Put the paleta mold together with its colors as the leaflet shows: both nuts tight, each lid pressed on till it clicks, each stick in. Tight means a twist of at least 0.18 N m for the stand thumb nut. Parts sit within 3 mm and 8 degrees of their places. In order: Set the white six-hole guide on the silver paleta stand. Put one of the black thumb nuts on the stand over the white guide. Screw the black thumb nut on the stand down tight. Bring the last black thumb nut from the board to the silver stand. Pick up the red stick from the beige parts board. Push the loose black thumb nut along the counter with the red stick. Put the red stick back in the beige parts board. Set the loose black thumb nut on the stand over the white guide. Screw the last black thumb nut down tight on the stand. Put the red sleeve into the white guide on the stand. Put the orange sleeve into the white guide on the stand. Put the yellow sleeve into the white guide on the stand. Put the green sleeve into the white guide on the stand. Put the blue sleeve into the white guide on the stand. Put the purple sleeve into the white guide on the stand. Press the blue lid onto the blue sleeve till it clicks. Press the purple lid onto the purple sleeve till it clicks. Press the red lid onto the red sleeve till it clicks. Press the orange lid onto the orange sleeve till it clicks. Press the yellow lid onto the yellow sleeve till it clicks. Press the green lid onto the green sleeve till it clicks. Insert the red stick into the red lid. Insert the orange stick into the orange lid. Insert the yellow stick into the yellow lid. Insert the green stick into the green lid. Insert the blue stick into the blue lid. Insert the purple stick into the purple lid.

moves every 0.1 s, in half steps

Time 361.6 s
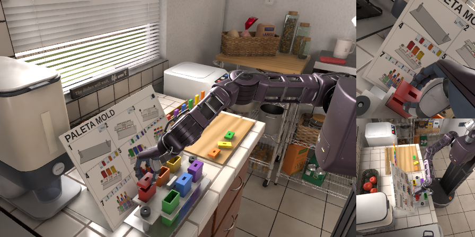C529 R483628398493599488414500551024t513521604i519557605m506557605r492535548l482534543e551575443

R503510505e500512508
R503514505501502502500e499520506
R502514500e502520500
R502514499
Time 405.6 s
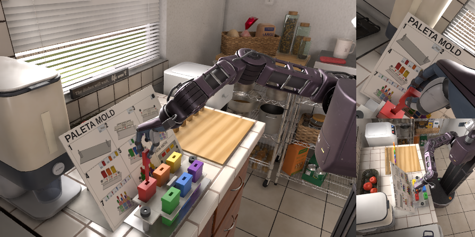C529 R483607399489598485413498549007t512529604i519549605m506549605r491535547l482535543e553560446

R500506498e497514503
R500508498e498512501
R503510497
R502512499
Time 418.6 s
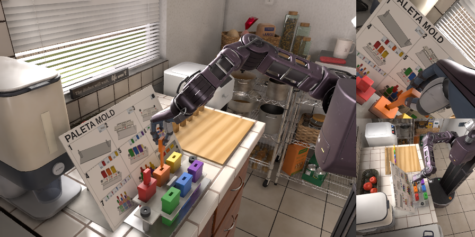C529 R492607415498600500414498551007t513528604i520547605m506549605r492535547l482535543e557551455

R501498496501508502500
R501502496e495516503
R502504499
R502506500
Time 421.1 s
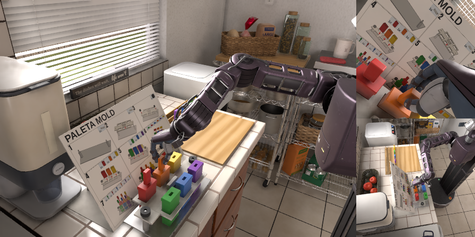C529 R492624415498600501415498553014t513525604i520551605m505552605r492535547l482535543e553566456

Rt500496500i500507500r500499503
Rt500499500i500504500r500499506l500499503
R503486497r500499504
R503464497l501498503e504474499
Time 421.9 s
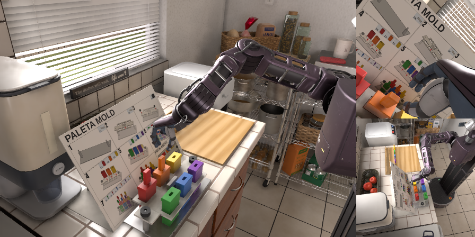C529 R494613421497600501415497553025t512521604i520558605m505559605r492534555l482533548e557554461

R531486607e544450581
R532498611500498498500e543478591
R530504611e545494592
R530506611e550500589
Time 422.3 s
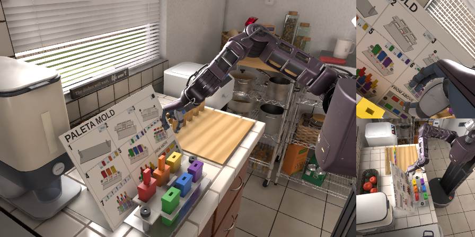C529 R500612444498600501415498552026t512520604i520558605m505559605r492534556l482533550e566547479

R530506611e555502586
R531506609500498498500e557514584
R531506609
R531508607
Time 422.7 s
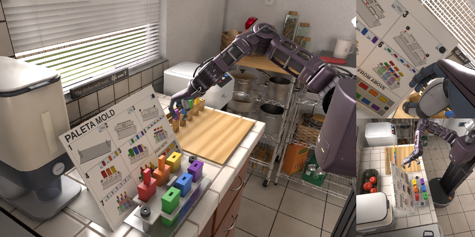C529 R506613467499600500414499551026t512520604i520558605m505559605r492534556l483533550e578549496

R531506609
R531506609e566518558
R531506609500500500500e568528556
R531506609500498500500e569538552
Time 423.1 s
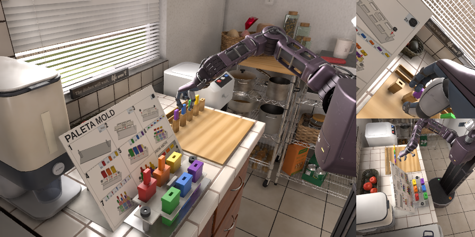C529 R513615490499600500414499551026t512520604i520558605m505559605r492534556l483533550e592554509

R531506609
R531506607
R529504606
R529506606500500498500
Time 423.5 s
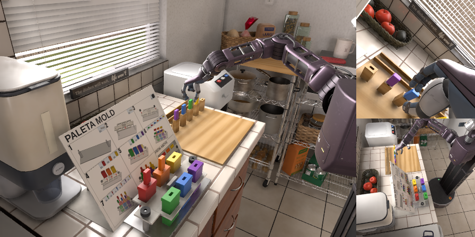C529 R519616513499600500414499550026t512520604i520558605m505559605r492534556l483533550e605561517

R531506609e541516517
R531508609e534514513
R531514609502498500500e526518511
R530524604e516524508
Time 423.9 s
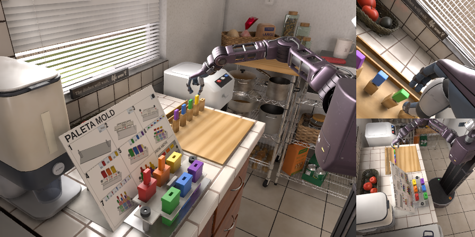C529 R525619536500600500413500550026t512520604i520558605m505559605r492534556l483533550e612564520

R523536588
R516550560
R509554529
R504548509
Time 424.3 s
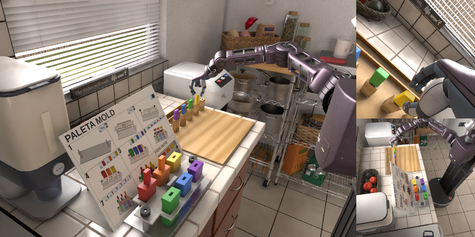C529 R529628550500600500413500549026t512520604i520558605m505559605r492534556l483533550e612570520

R500530498
R501514496
hold
hold
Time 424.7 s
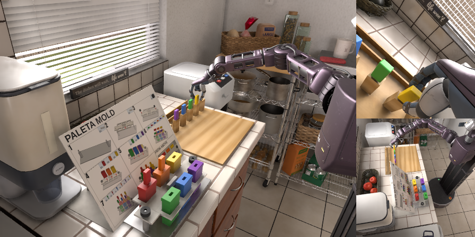C529 R529633550500600500413500549026t512520604i520558605m505559605r492534556l483533550e612571520

hold
hold
hold
R501496496
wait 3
R497500497t500505500i500494500m500495500
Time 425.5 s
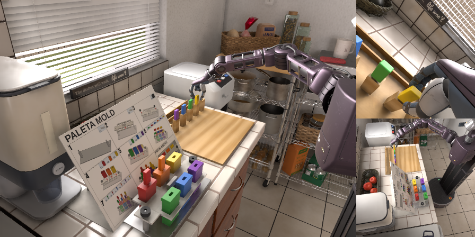C529 R529632550500600500413500549026t512520604i520558605m505559605r492534556l483533550e612571520

R495500497498502500500
Ri500494500m500495500
Rt500504500i500494500m500495500
Rt500504500i500494500m500495500
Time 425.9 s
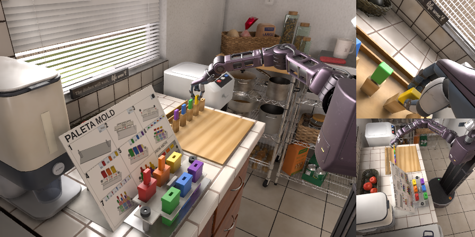C529 R528632550500600499413501550014t513526604i520551606m505553605r492534556l483533550e611571520

R501494496t500504500i500494500m500495500
R501474496t500499500i500498500m500495500
R500450498t500503499i499497499m500499499
R502424499t501510497i499494498m500497498r500500499l500500499
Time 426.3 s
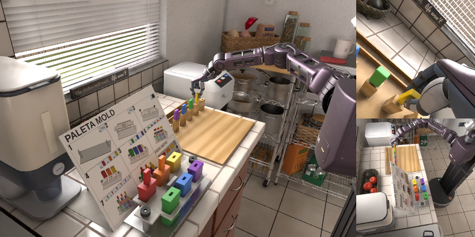C529 R528628550500600499413500550010t512525605i520548606m506548606r492534556l483533550e612570520

R502410492t502517494i498492497m499495497r500500497l500500498
R500422473t502518494i498492497m499493497
R498444450i498491496l501500498
R495466420500498498500r500500498l501500498
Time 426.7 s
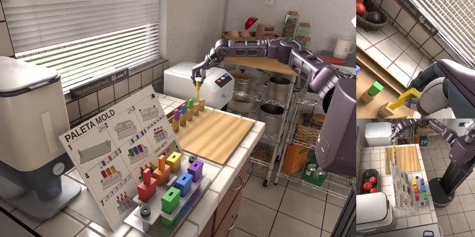C529 R528613545500600499413500550007t512528604i520547606m505549605r492533553l483533548e614565520

R493478397r500500498
R492484385500498500500r500500498l500500498
R492484383
R492486383500498500500r499500498l500500498e484478492
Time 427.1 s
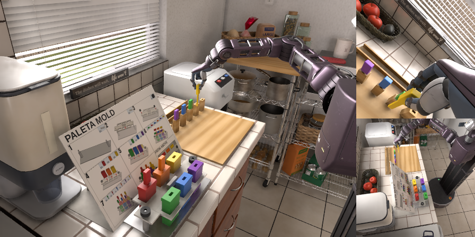C529 R526609524500600500413500549007t512528604i520547605m505549605r492533551l483533545e614563520

R490488382
R488488384498496500500
R486488385r500501498l500501499
R482488384e445470474
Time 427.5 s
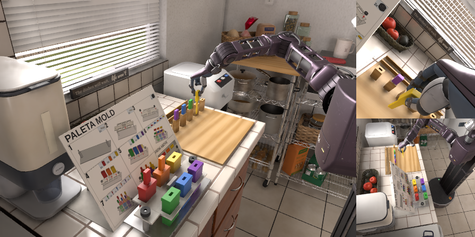C529 R523607500500600500412500548007t512528604i520547605m505549605r492533549l482533544e607558517

R480486384500498500500e436466466
R475486385e432466458
R472486388500498500500e432460450
R470488389e431454437
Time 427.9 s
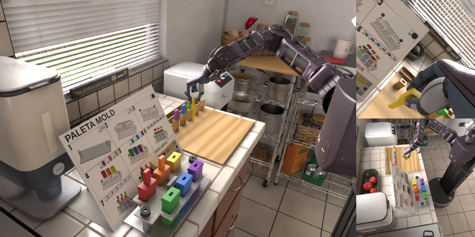C529 R518604477500600500412500547007t512528604i520547605m505549605r492534548l482534543e592550508

R470486389500496500500e434450428
R466486388e436454420
R464486390e438466417
R462490389e441480415
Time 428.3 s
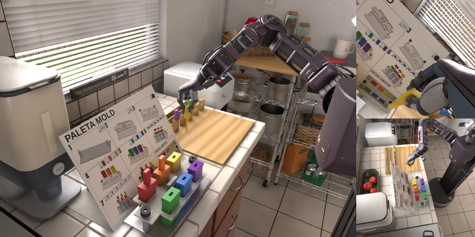C529 R511602455500600500411500545007t512528604i520547605m505549605r492534548l482534543e578541492

R462494389498498501500e445476406
R466506399e453484410
R470516412500498502500
R480526439
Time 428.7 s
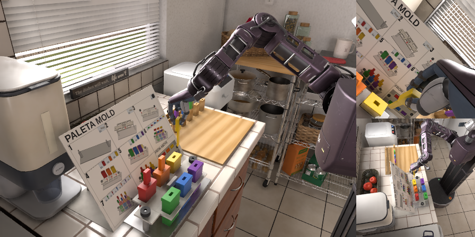C529 R503603434500600499410500544007t512528604i520547605m505549605r492534548l482534543e568539473

R489528468
R499520487
hold
hold
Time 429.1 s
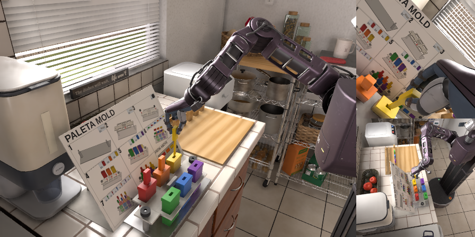C529 R502607430499600499410500544007t512528604i520547605m505549605r492534548l482534543e565542470

hold
R500498498
R498498500500502500500
R498498500500508500500
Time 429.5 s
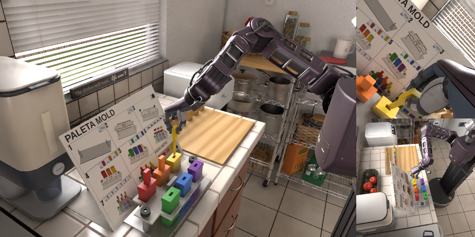C529 R502607430499600499411500545007t512528604i520547605m505549605r492534548l482534543e565542470

R498500500502510500500
hold
R500504498
R502506499
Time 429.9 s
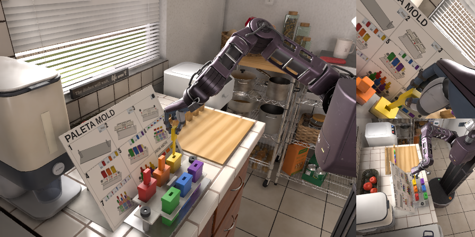C529 R501607430499600500413499549007t512528604i520547605m505549605r492534548l482534543e564542469

R503508497
R501510496
R501512496
R502512499
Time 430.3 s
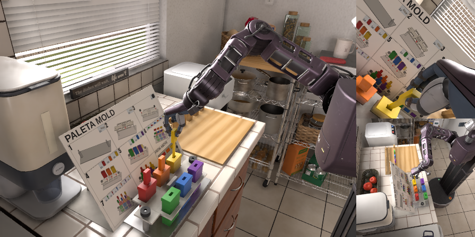C529 R501610430499600500413499548007t512528604i520547605m505549605r492534548l482534543e564543469

R502510499
hold
hold
hold
R500514498
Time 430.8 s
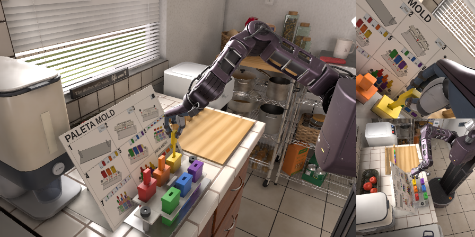C529 R501611430499600500413499548007t512528604i520547605m505549605r492534548l482534543e563544469

R500530498
R502544499e489518495
R502548499e489520495
R503542497e489520495
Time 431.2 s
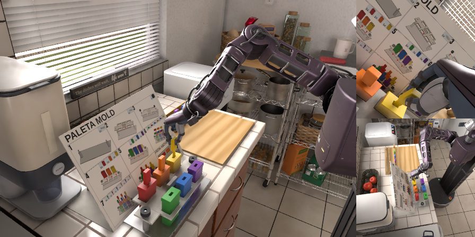C529 R501619431499600500413499548007t512528604i520547605m505549605r492534548l482534543e561547468

R501534496e491518496
R500520498
R502510499t502512496i499493498m500494497r500501500l500501500
R502502499t501504499i500498499m500498499
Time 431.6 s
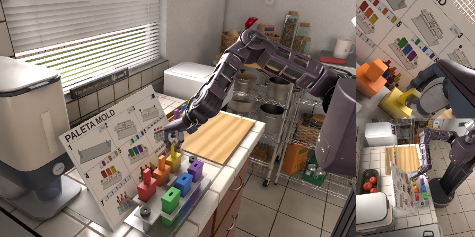C529 R501624430499600500413499548007t512528604i520547606m505549605r492534548l482534543e560550468

Rt500499500i500501500m500501500r500499500l500499500
Rt500497500i500503500m500503500r500499500l500499500
Rt500495500i500505500m500505500
Rt500493500i499509500m500507500r500500503l500500502
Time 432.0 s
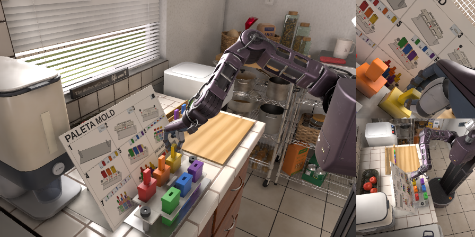C529 R501624430499600500413499548014t512525604i521550606m505552605r492534548l482533543e560550468

Rt500496500
Rt500499500i500504500r500500506l501499505
Rr500501504
R501494496
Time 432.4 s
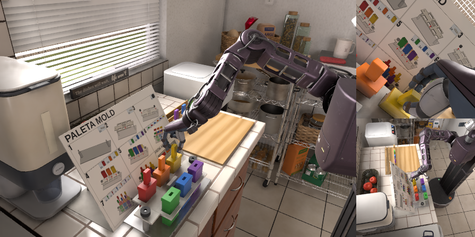C529 R501624430499600500413499548023t512521604i520557606m505557605r492534553l482533548e560550468

R503474497r500500502l500500501
R503454503t501499500i500501500m500501500l500500501
R506444526l500500501
R511448554498500501500m500501500
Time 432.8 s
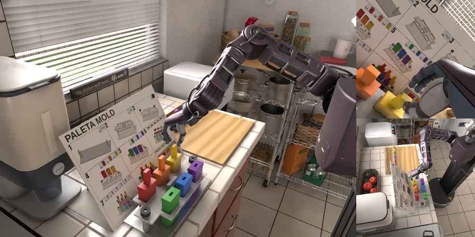C529 R501616432499600500413499549025t513521604i520558606m505558605r492534555l482532549e562546470

R518464585496500501500t500499500e546478573
R521484606496500501500e553488583
R521498614495500503500e556502588
R520504616495502503500e560512589
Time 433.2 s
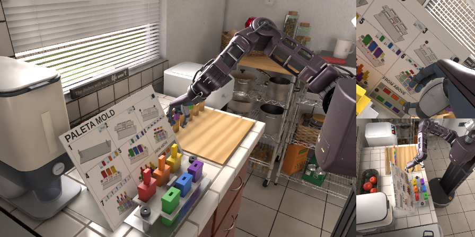C529 R505612453497600497413499548026t513520604i520558606m505558605r492534555l482532550e573544487

R521508613496502501500e561530587
R521508613496500501500e565542586
R521510613495500503500e569542577
R523508615e573548572
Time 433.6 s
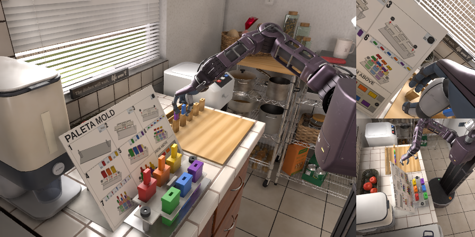C529 R509614477496600493413500549026t513520604i520558606m505558605r492534555l482532550e587551504

R523508613497500503500e568544558
R520508616495502503500
R521510614495502503500
R521508614495500503500
